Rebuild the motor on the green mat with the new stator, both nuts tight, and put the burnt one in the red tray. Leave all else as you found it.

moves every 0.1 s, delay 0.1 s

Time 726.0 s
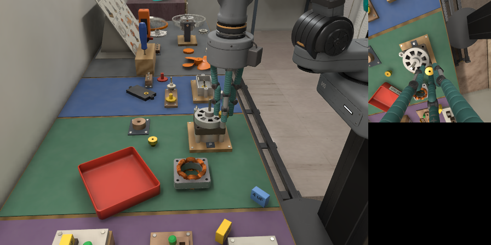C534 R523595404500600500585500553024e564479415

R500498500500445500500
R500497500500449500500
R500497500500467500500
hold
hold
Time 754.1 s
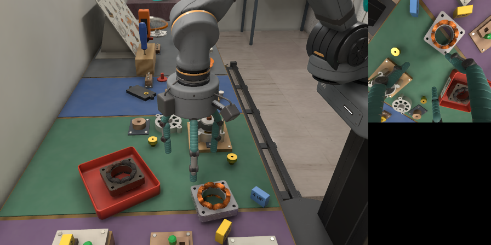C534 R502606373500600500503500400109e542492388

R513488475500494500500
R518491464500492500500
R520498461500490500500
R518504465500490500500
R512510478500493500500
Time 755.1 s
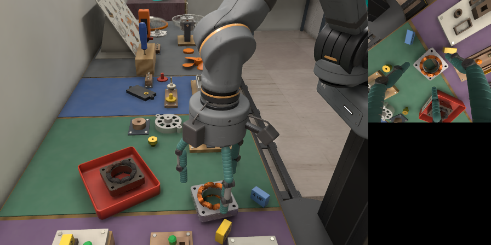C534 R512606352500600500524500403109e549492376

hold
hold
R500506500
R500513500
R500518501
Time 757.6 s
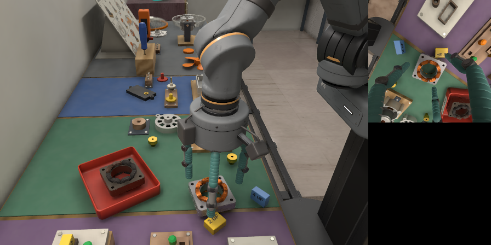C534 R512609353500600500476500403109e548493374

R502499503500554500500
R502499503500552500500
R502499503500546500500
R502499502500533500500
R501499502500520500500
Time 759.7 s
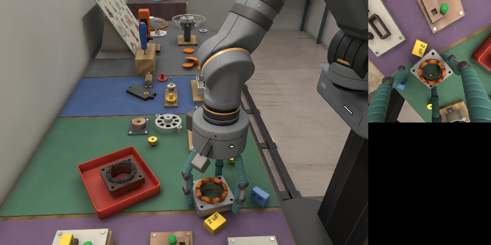C534 R514615355500600500404500472095e547496372

R499470501500498501500
R501459504500494501500
R500451512500489501500
R500453521500484500500
R499460531499478500500e518484526
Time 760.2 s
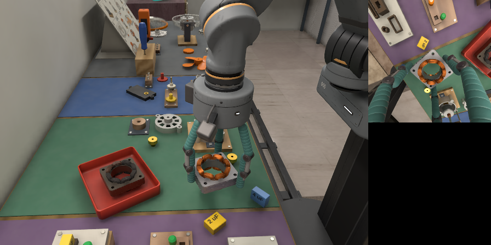C534 R514598358500600501408500461095e555489377

R500467537500473500500
R501472542500469500500
R501477545500465500500
R500481547500464500500
R500483547501465500500
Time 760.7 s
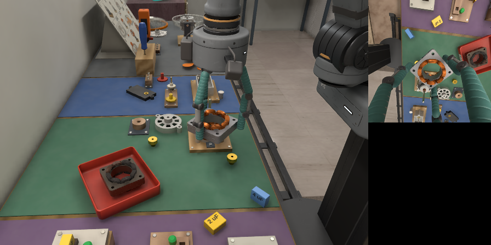C534 R514583379500600500444500417095e563481393

R500485547501468500500
R500487548500471500500
R501492548500476500500
R501499545500482500500
R501511534500488500500
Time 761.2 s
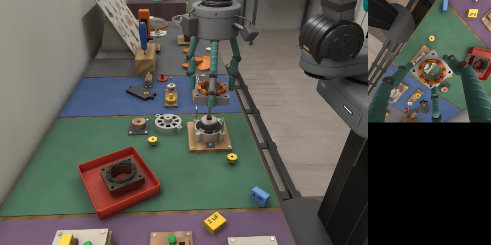C534 R514579405500600500494500400095e567479408

R500521522500493500500
R500527510501497500500
R501527503
R501520499
R501512499
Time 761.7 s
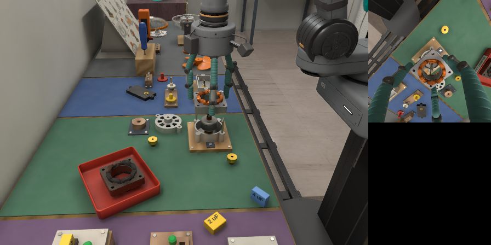C534 R514593413500600501503501400095e560480413

R501504500
hold
hold
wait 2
R500498499499499500500
R500500499
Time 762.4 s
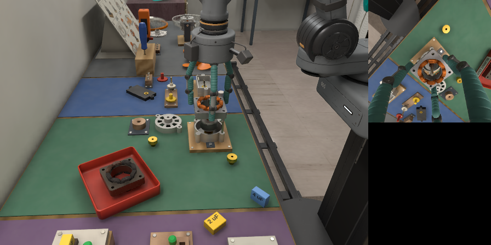C534 R514595413500600500503500400095e558481413

R501501499500499500500
R501502500
R501502500
R501502500
R501502500
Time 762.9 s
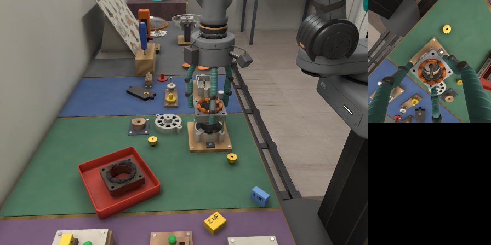C534 R514598413500600500505500400095e556482413

R500502500
R500502500
R500502500
R501502500
R501502500
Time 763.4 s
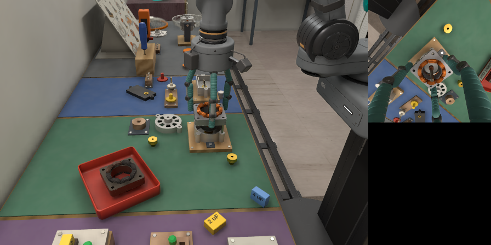C534 R514601413500600500505500400095e554483413

R500502500
R501502500
R501502500
R501502500
R500502500
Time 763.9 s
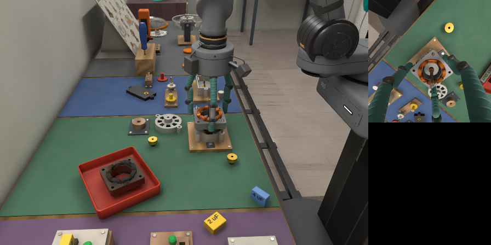C534 R514604413500600500505500400095e551483413

R500502500
R500502500
R501502500
R501501500
R501502500
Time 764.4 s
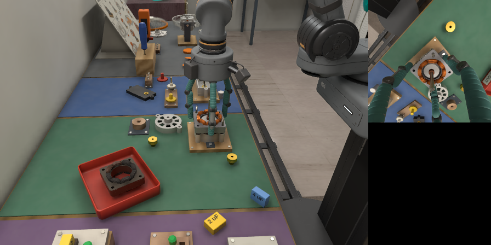C534 R514607413500600500505500400095e549485413

R500501500
hold
hold
R501501500500500500510
hold
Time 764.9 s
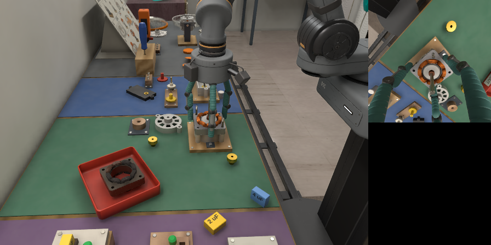C534 R514608413500600500505500400095e548485413

R500500500
hold
hold
hold
R501491500
R501480500
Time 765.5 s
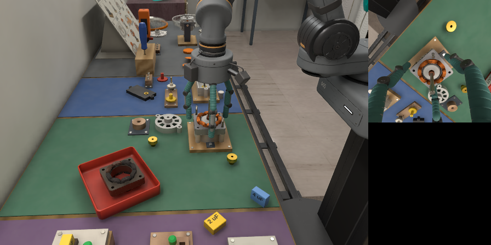C534 R514608413500600500505500400105e547485413

R500472500
R500468500
R500466500500501500500
R500464498500503500500
R500463489500511500500
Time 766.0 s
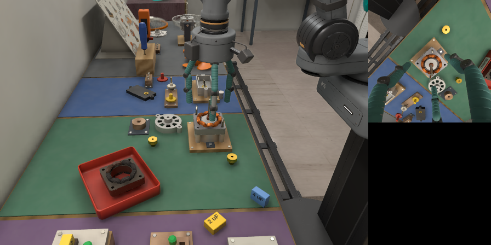C534 R514593413500600500504500400105e559481413

R499467478500520499460
R497480464500532499460
R496495453500542499460
R496507447500549500460
R497514447500552500466
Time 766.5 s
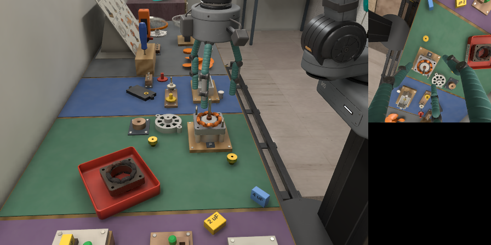C534 R513579402500600500467500406094e566480405

R497517449499554500500
R496520449499555501500
R496521450500555501500
R497520449500555501500
R496520449499554501500
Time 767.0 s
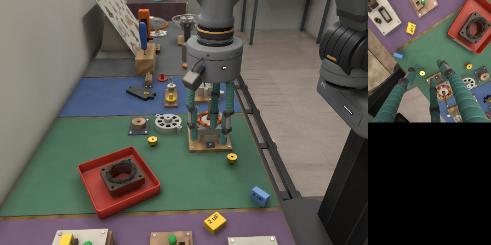C534 R511589371501600501401501486056e559485386

R496521450499552501500
R497525454500545501500
R497528460500536501500
R498526475499525501500
R498520489499515501500
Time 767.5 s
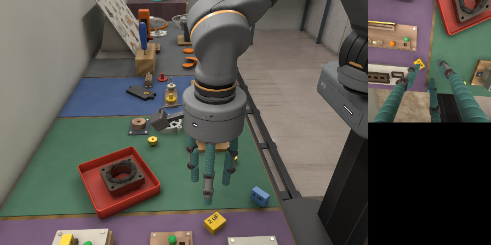C534 R510602346501600501426500568056e553495367

R499511497499507501500
hold
R500500500
hold
hold
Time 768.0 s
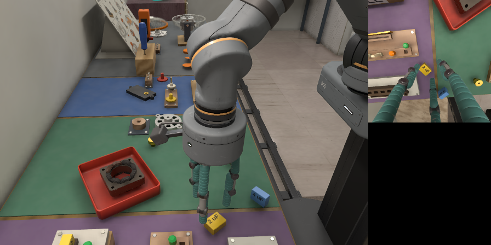C534 R509608343500600500437500578056e551499364

hold
R500506500
R500512500
R500516500
R500516500
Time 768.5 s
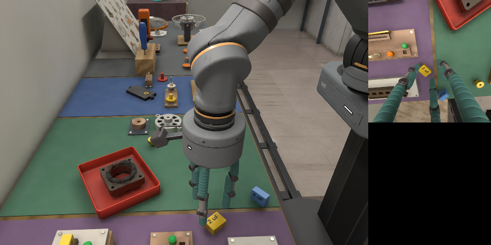C534 R509610343500600500437500577056e550500364

R500513500
R500509500
R499505500
hold
hold
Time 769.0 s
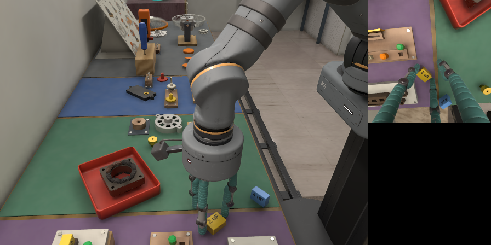C534 R509616343500600500437500577056e548503363

R500499500500501500484
hold
R500500500
hold
hold
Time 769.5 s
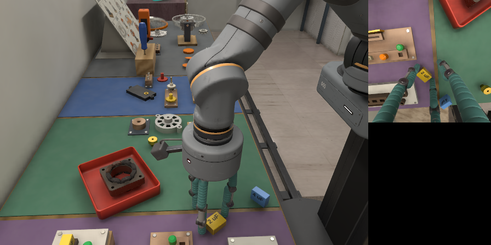C534 R509616343500600500437500578056e548503363

hold
hold
hold
hold
hold
R500494500500500500495
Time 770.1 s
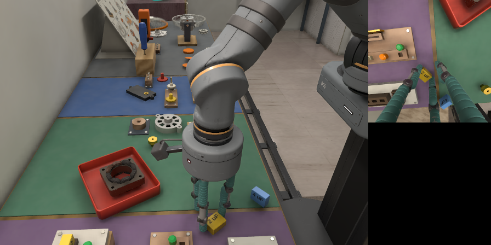C534 R509616343500600500437500578042e548503363

R500487500500496500500
R500483500500477500500
R500482500500457500500
R500485500500448500500
R500488500500447500500
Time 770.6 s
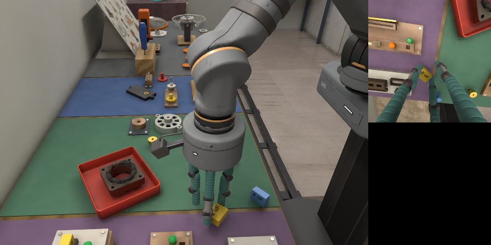C534 R509610343500600500415500553042e550499365

R500494500500446500500
R500498500500446500505
R500500500500447500500
R500500500500446500500
R500500500501445499500
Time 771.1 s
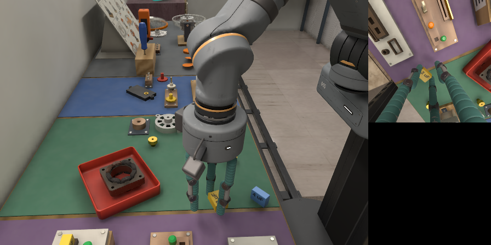C534 R509606343499600500410499457042e550496367

R500500500501446499500
R500500500500446500500
R500500500499446500500
R500500500500446500500
R500500500500447500500
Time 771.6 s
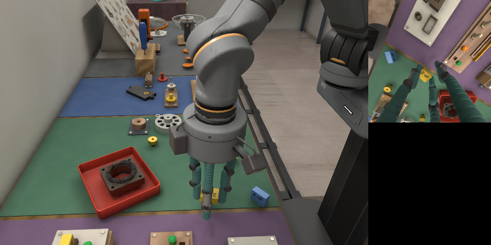C534 R509606343500600500490500401042e548496369

R500500500500447499500
R500500501500446499500
R500500501500446500500
R500500500500446500500
R500500500500446500500
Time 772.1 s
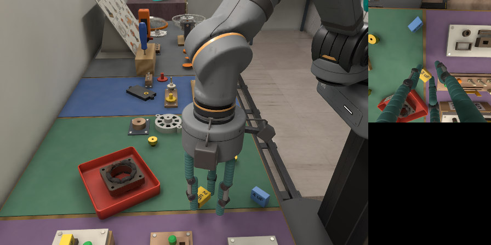C534 R509606343500600500579500438042e546496372

R500500500500446500500
R500500500500446500500
R500500500500446500500
R500500500500446500500
R500500500500446500500
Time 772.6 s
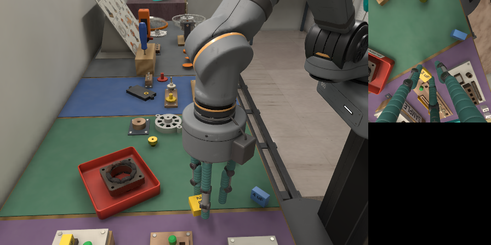C534 R509607343500600500594500534042e545497374

R500500500500446500500
R500500500500450500500
R500500500500469500500
hold
R500500500500498500500
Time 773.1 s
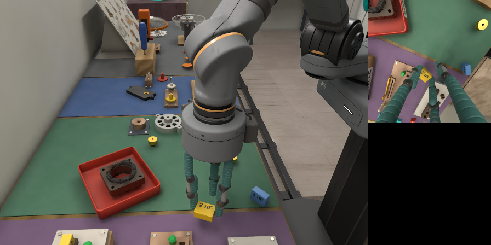C534 R509606343500600500537500593042e544498375

hold
hold
R502500497503497499500
R504500494507493498500
R505500492513487498500
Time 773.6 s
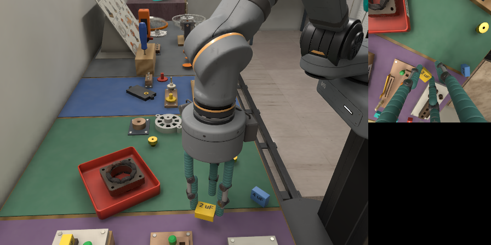C534 R509606343501600501531498595042e544498374

R505500493519481497500
R505500495524476498500
R504500495526474500500
R503499495527473503500
R503498494527472506500
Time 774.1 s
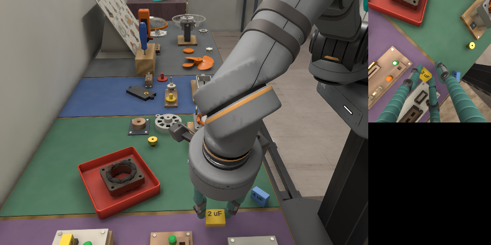C534 R512606340499593536495464593042e546511354

R502498494527472509500
R502497493526472511500
R501498493524472513500
R501499492523472515500
R501501492520474517500
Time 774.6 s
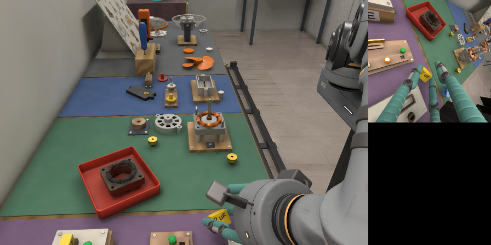C534 R513605337464568564467427559042e563523332

R501503493516477516500
R500506495511483512500
R500508497507489508500
R500509499504494504500
R500508500
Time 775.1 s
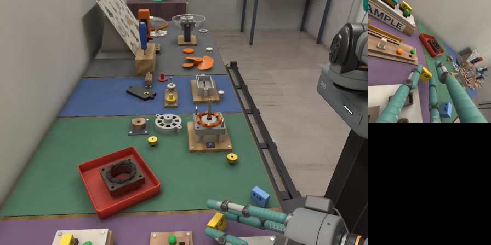C534 R513607333424532556474405519042e576534324

R500507501
R500507500
hold
hold
hold
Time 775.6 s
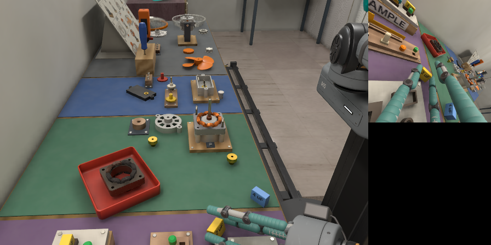C534 R513611333422530555475405518042e577538323

R500501500500500499513
hold
hold
hold
R500499500
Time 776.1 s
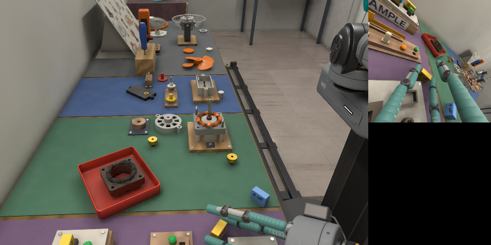C534 R513611333422531555475405518053e577538323

hold
hold
hold
R500495500
R500488500
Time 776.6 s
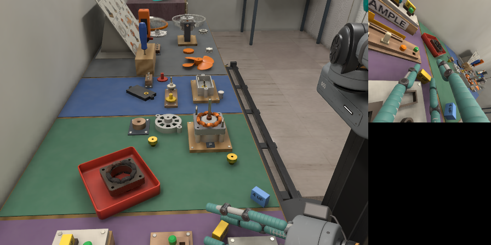C534 R513611333423531555474405518055e577538323

R500480501
R500475502499501500500
R498473507496506495500
R495473515492512490481
R490478526486520485500
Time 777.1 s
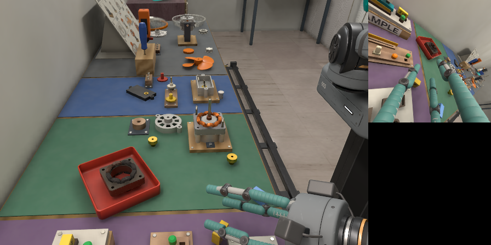C534 R513600334425535556472406521055e576527326

R487485534481526482500
R484492538476532482500
R483497540473536484500
R482499541470538488500
R481499542468541493500
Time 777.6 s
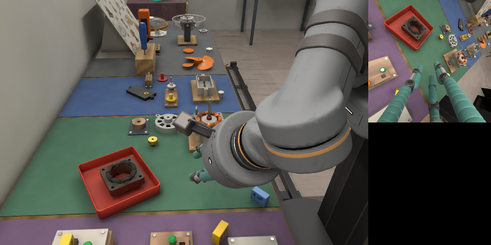C534 R505593354479578559474438574036e554508349

R482499543469543498500
R481499543471546502500
R481499542475548506500
R482499543480550509500
R483499543487552510500
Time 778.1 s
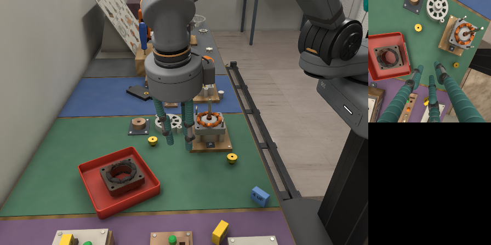C534 R496592375507598517541482590036e539495387

R483499544492554508500
R485500545496555505500
R486501546499555501500
R489502545500554500500
R491504544501554500500
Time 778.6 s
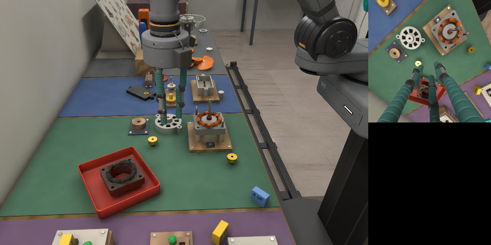C534 R488592399500600499599500513036e539490408

R494508542501554500500
R496511539500554500500
R498515533500554500500
R500518527500552500500
R501520518501545500500
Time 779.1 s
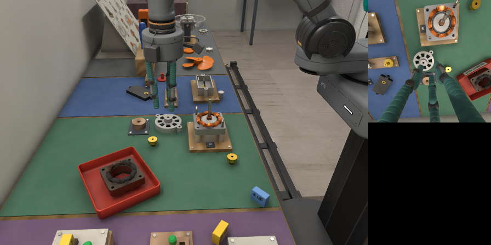C534 R485598422500600499555499416036e535493418

R502519510501537500500
R502515504500527500500
R501510502500517500500
R500505501501508501500
hold
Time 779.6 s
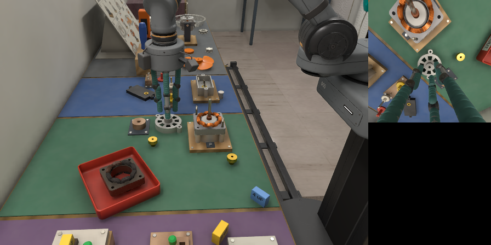C534 R485606426500600500506499400036e532496420

R500499499500500500500
hold
hold
hold
R501507500
